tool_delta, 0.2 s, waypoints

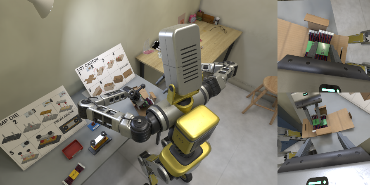R 145 881 856, -70 64 -32, -41 0 91, 88. L 36 942 766, 53 81 25, 43 0 -90, 39. Base. Camera 991, -1 74 68, 100 1 0

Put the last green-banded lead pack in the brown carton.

R500500500 L498476502500500500488 B500500500
